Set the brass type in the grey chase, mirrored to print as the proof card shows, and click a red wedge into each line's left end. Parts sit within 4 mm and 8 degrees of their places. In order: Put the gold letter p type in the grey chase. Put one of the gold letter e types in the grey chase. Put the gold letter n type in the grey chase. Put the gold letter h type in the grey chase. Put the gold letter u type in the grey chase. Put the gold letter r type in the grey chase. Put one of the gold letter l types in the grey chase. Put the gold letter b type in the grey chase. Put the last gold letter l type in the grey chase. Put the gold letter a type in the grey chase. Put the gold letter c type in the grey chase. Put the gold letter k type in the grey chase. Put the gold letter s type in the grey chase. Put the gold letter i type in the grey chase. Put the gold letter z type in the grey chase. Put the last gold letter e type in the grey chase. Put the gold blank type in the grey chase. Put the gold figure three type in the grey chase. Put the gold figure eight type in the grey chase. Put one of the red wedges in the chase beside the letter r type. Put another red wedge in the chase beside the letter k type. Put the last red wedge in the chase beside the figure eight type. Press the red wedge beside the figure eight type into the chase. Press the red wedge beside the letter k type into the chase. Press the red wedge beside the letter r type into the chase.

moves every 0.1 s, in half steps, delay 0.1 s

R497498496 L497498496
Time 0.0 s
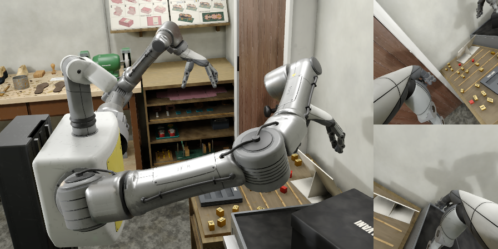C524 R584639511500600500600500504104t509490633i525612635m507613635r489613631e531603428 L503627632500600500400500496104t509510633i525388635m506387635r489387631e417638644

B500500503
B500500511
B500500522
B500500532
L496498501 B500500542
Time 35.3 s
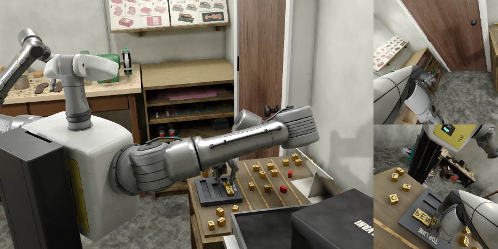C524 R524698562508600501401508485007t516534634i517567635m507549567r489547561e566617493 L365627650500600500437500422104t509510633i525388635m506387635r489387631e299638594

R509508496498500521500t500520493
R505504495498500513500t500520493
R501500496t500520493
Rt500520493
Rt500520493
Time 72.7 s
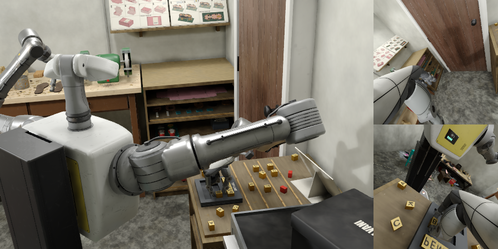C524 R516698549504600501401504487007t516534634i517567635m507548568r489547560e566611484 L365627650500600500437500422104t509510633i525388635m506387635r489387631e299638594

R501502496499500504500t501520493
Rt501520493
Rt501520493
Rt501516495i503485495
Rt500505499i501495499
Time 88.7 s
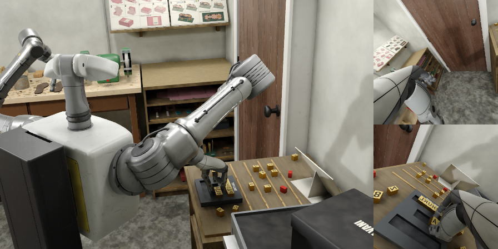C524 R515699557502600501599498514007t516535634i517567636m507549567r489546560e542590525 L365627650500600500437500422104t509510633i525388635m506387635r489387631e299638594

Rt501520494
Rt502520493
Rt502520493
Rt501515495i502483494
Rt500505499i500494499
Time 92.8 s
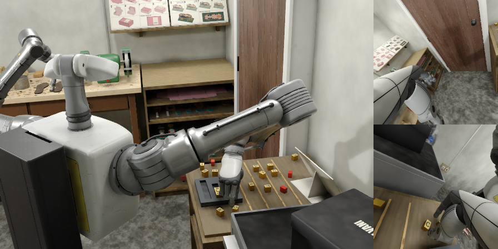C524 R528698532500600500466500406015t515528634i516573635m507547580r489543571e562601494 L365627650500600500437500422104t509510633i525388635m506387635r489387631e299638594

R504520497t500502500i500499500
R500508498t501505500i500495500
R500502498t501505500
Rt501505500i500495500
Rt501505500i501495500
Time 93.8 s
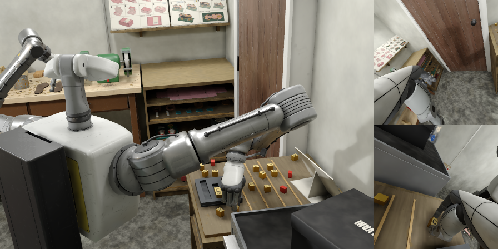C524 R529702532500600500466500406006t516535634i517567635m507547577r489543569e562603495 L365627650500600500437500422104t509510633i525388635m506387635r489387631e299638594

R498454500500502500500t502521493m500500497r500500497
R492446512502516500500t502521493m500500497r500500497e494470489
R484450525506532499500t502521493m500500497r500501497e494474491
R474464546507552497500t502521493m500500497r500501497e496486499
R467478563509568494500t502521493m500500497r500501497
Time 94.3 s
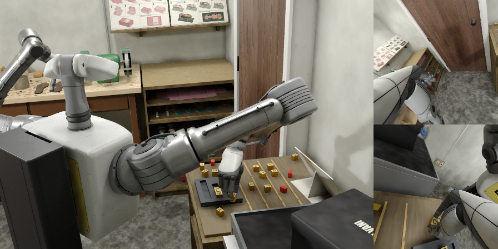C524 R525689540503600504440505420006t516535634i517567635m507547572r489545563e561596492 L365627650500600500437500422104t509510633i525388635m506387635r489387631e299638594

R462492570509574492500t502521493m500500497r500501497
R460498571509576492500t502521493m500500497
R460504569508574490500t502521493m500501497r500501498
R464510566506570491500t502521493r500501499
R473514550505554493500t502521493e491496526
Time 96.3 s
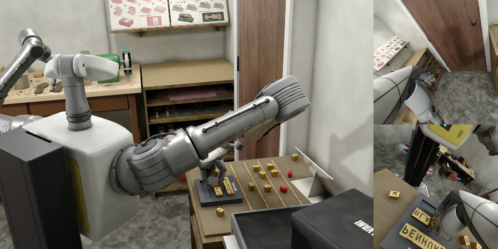C524 R514698562513599502402513488007t516535634i518567635m507548568r489546560e560600500 L364627650500600500437500422104t509510633i525388635m506387635r489387631e299638594

R511508494496500523500
R511508496498500523500
R506504497499500515500
hold
hold
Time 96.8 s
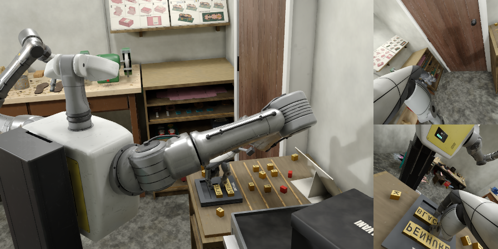C524 R515699561499600500401499488007t516535634i518567635m507548568r489546560e563608497 L365627650500600500437500422104t509510633i525388635m506387635r489387631e299638594

hold
Rt502516495i501485495
Rt501505499i500495499
Rt500499500i501500500
Ri501501500
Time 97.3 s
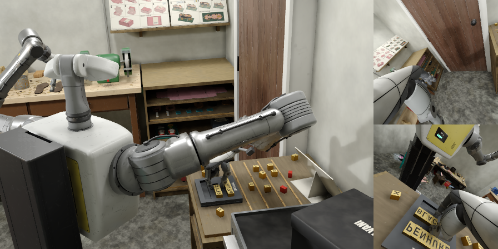C524 R515699561500600500401500488009t516533634i518568636m507548568r489546560e563607497 L365627650500600500437500422104t509510633i525388635m506387635r489387631e299638594

hold
Rt500500499i500501500
Rt500498500i500503500
Rt499496500i500504500
Ri500504500
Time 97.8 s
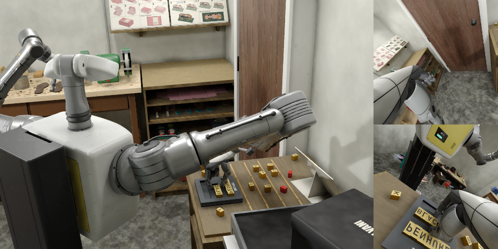C524 R515699561500600500401500488012t516532634i518572635m507548568r489546560e563607497 L365627650500600500437500422104t509510633i525388635m506387635r489387631e299638594

Rt499496500i500503500
R502496498t499496500i500501500
R502480498t499495500i500499500
R501464496500502500500i500498500
R501464484500514500500
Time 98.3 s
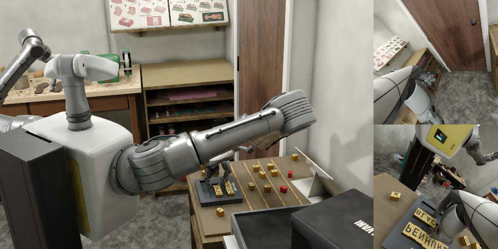C524 R515695561500600500401500489016t515528634i518572635m507548568r489546560e563605496 L365627650500600500437500422104t509510633i525388635m506387635r489387631e299638594

R502472465500530500500t500500501i499500500m500499505r500498504
R504482444500550500500t500501501m499499506r500499506
R507490427500566500500t500502500m499500508r500499507
R507496419500572502500m500500504r500499506
R505498420500574502500i499500500r500499505
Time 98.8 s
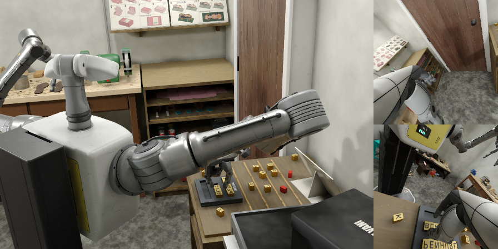C524 R516691544500600500410500544015t515529634i517572635m507547576r489544569e565599469 L365627650500600500437500422104t509510633i525388635m506387635r489387631e299638594

R504504424500572500500m500500502e489496376
R505508430500566500500m500500502e484508385
R504514446500550502500m500500502e486512417
R502514465500532502500m500500502e491510453
R501510482500516500500m499500502r500500501e496506480
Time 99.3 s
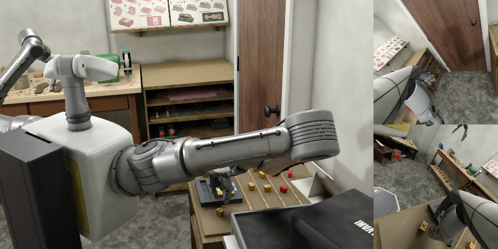C524 R517694530500600501439499579015t515529634i516573635m507547578r489544571e561600444 L365627650500600500437500422104t509510633i525388635m506387635r489387631e299638594

Rm499500502
hold
Rm500500501
R500502498
R495520493498498500500
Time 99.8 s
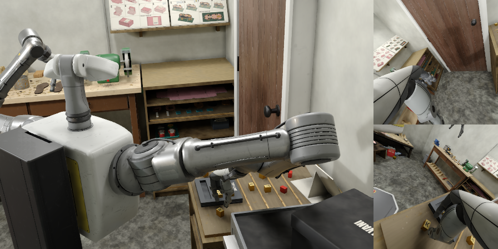C524 R517695530500600501440499580015t515529634i516573635m507547580r489544572e561600443 L365627650500600500437500422104t509510633i525388635m506387635r489387631e299638594

R492538491e512524518
R495534493
R497522494i500498500
R497510496t500504500i500495500
hold
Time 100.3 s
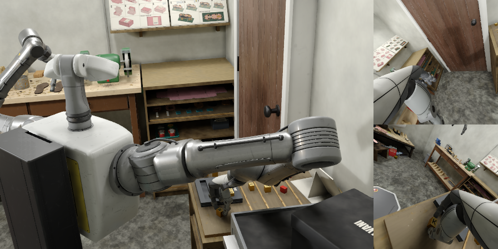C524 R516702529500600500440500580013t515530634i516571636m507547580r489544572e563604446 L365627650500600500437500422104t509510633i525388635m506387635r489387631e299638594

Ri500495500
Rt501503500i501494500
Rt500499500i500498499
Rt500508498i501491497m500500499r500500498
Rt501517495i502485494m500500496r500500497
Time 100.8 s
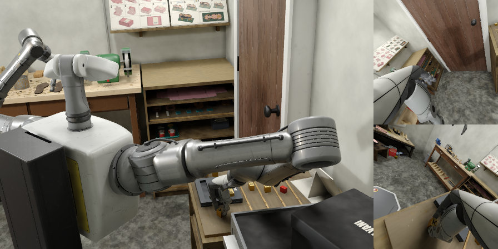C524 R516702529500600500440500580009t515531634i517566635m507547580r489544571e563604446 L365627650500600500437500422104t509510633i525388635m506387635r489387631e299638594

R500496498t502522493i503481493r500500497
R500476498t502521493r500500497
R500454500500498500500t502521493i503481493m500500497r500500497
R497446517498486498500t502520493m500500497r500500497
R497450537497470496500t502520493m500500497r500500497
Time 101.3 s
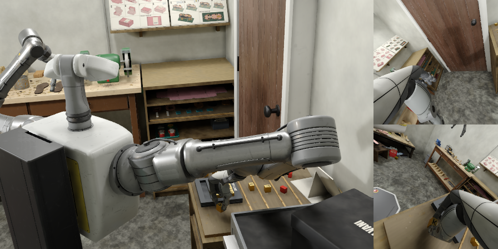C524 R516693531501600499434501575007t516534634i517566635m507547574r489544566e562601445 L365627650500600500437500422104t509510633i525388635m506387635r489387631e299638594

R495466562495448495500t502520493m500500497r500501497
R493480581492432491500t502520493m500500497r500501497
R490490589494428489500t502520493m500500497r500501497
R489496590496426489500t502520494m500500497
R489504583498428488500t502520494m500501497r500501498
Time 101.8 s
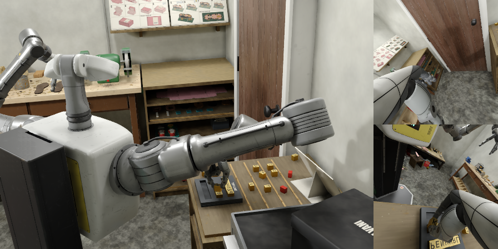C524 R514689554511599497403512520007t516534634i517566635m507547570r489545561e565603478 L365627651500600500437500422104t509510633i525388635m506387635r489387631e299638594

R490510577500432490500t502520493
R493514558500448492500t502520493r500501499
R497514535501468494500t502520493
R501508514503486495500t502520493
R500502502502496498500t502520493
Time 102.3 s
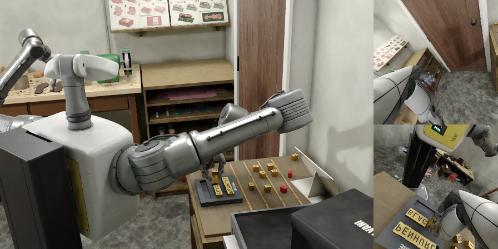C524 R513692566517599502402517486007t516534634i517566635m507548568r489546560e562607500 L365627651500600500437500422104t509510633i525388635m506387635r489387631e299638594

Rt502520493
Rt502520493
R502500498t502520493
R503510495502502500500t502520493
R502522491t502520493e502506500
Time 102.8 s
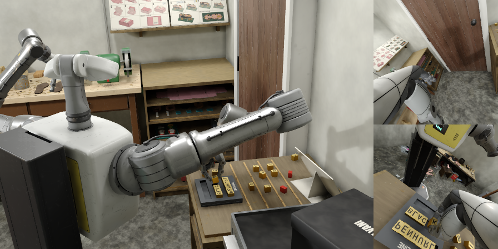C524 R513693566517598502402517487007t516534634i517566635m507548568r489546560e562607501 L365627650500600500437500422104t509510633i525388635m506387635r489387631e299638594

R502520491t502520493
R499512496t502520493
R497506496t502520493
R495504497500500502500t502520493
R501504496500500510500t502520493
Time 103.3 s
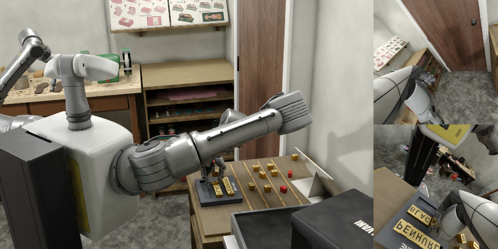C524 R513697565516599502402516487007t516534634i517566635m507548568r489546560e562608501 L365627650500600500437500422104t509510633i525388635m506387635r489387631e299638594

R507504495499500518500t502520493
R511506494498500523500t502520493
R509508496496500521500t502520493
R506506497498500513500t502520493
Rt502520493
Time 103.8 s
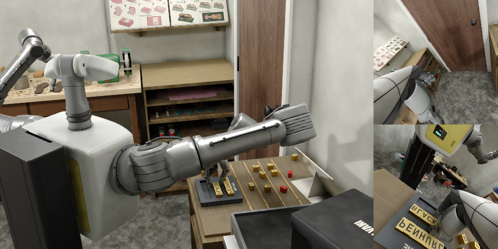C524 R514699565500600501401500487007t516534634i517566635m507548568r489546560e564617498 L365627650500600500437500422104t509510633i525388635m506387635r489387631e299638594

R502498498t502520493
Rt502520493
Rt501515495i502485495
Rt500505499i501495499
Rt500499500i500500499
Ri500501500
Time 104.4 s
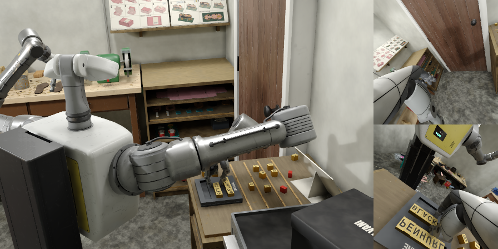C524 R514699565500600501401500487009t516533634i517567635m507548568r489546560e564617497 L365627650500600500437500422104t509510633i525388635m506387635r489387631e299638594

Rt500499500
Rt500499500i500501500
Rt500497500i500502500
Rt499496500
hold
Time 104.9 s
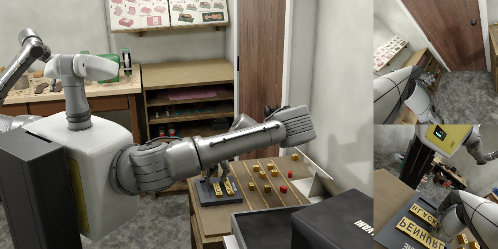C524 R514699565500600501401500487011t516532633i517570635m507548568r489546560e564617497 L365627650500600500437500422104t509510633i525388635m506387635r489387631e299638594

Rt499495500
R502496498
R502480498
R502466498500498500500t499495501
R509464496498486500500t500498501
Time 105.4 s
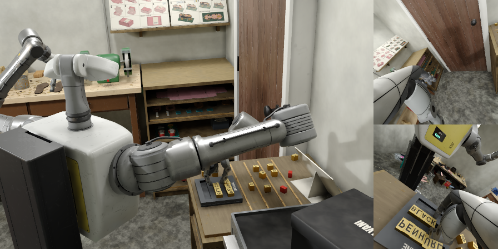C524 R515695565500600501401500486016t515527633i517571635m507548568r489546560e564615497 L365627650500600500437500422104t509510633i525388635m506387635r489387631e299638594

R520472496498470500500t500501501i500501500m500498503r500498504
R533482500500450500500m500499508r500499506
R545490502500434500500i500502500m500499506r500499506
R549496503500428500500r500499506
R549498501500426498500m500500502r500499505
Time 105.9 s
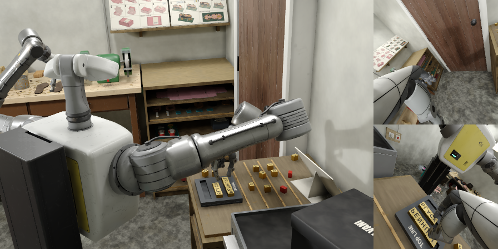C524 R524691565499600501418500442015t515528634i517573635m507547574r489544567e561614505 L365627650500600500437500422104t509510633i525388635m506387635r489387631e299638594

R549500499500426498500m500500502r500499504e475490552
R551500500500426498500m500500502
R551498500499426496500m500500502
R549500501499426496500m500500502
R549504501500426498500m500500502
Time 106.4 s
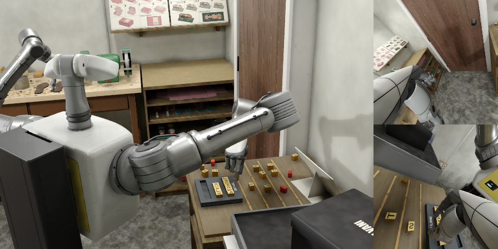C524 R539691566499600501481501402015t515528634i517573635m507546577r489543571e556611515 L365627650500600500437500422104t509510633i525388635m506387635r489387631e299638594

R547510499500430498500m500500502
R535514500500448498500m500501502
R522516498500466498500
R510510498500484498500
R504502497500494498500
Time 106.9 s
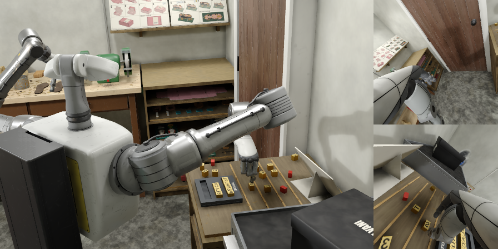C524 R546694567499600500515500401016t515528634i517573635m507547580r489543571e555610517 L365627650500600500437500422104t509510633i525388635m506387635r489387631e299638594

hold
hold
R502522498
R506542497
R506540497500498500500
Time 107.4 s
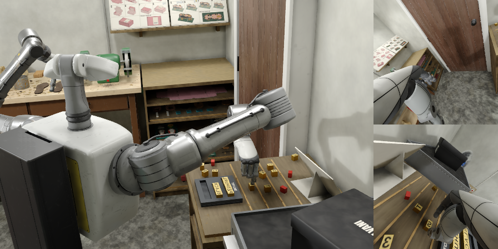C524 R547700567500600500516500401016t515528634i517573635m507547580r489543571e555613518 L365627650500600500437500422104t509510633i525388635m506387635r489387631e299638594

R504522497t501502500i500499500
R500508498t501506500i500495500
hold
Rt501505500i500495500
Rt500502500i500495500
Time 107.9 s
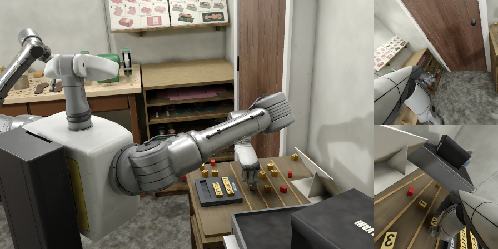C524 R547702567500600500517500401009t516533635i517569636m507547580r489543571e555615519 L365627650500600500437500422104t509510633i525388635m506387635r489387631e299638594

Rt501507498i501493498r500500499
Rt501515495i502485495m500500497r500500497
Rt502522492i503480492
R499496496t502521493m500500496r500500497
R499476496t502522493i504480493m500500497r500500497
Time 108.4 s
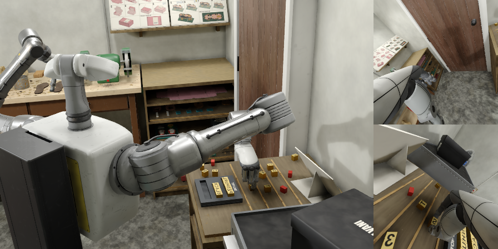C524 R547702567500600500517500401006t516535634i517567635m507547577r489544568e555615519 L365627650500600500437500422104t509510633i525388635m506387635r489387631e299638594

R499454496502502500500t502521493m500500497r500500497
R488446490502516500500t502521493m500500497r500500497
R473450485504530499500t502521492m500500497r500501497e503474485
R455464478506550501500t502521492m500500497r500501497e510484476
R441478470506566501500t502521493m500500497r500501497e518496464
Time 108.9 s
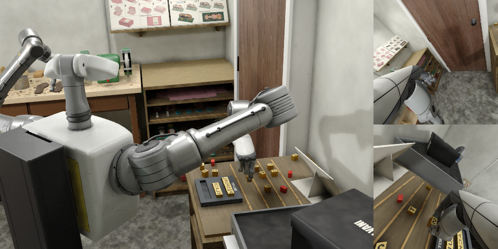C524 R539690564501600504488504401006t516535634i519567636m507547571r489545563e556608514 L365627650500600500437500422104t509510633i525388635m506387635r489387631e299638594

R437490467506572501500t502520493i502479492m500500497r500501498
R435496468508574500500t502520493m500501497r500501498
R432500466508576499500t502521493r500501499
R432500466506576497500t503521493r500501499
R433500468506576497500t503521493
